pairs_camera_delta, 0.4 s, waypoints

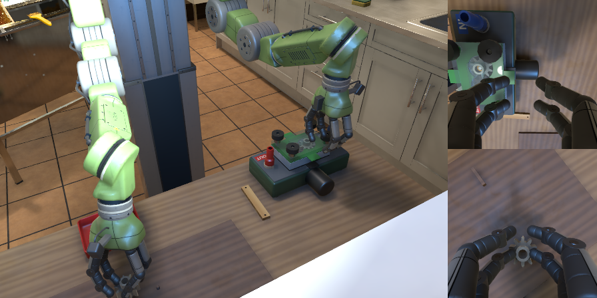R -194 258 660, -2 96 27, -99 -5 11, 13, tips 18 -15 146, 18 14 146, -18 17 147, -18 -16 147. L 251 -21 866, 3 79 62, 45 54 -71, 34, tips 18 25 147, 18 -25 147, -18 -25 147, -18 25 147. Base. Camera 1548, -3 -79 -61

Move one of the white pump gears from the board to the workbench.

R: position x=-26 y=-32 z=+32 rotation rx=+0.9 ry=+13.6 rz=+10.3 grip=+1 thumb thumb_x=+0 thumb_y=+0 thumb_z=+0 index index_x=+0 index_y=+0 index_z=+0 middle middle_x=+0 middle_y=-4 middle_z=-2 ring ring_x=+0 ring_y=+4 ring_z=-2 | L: position x=+0 y=+0 z=+0 rotation rx=-0.1 ry=+0.1 rz=+0.0 grip=+1 thumb thumb_x=+0 thumb_y=+0 thumb_z=+1 index index_x=+0 index_y=-1 index_z=+0 middle middle_x=+0 middle_y=-1 middle_z=+0 ring ring_x=+0 ring_y=+1 ring_z=+0 | base forward=+0 left=+0 turn_left=+0.0
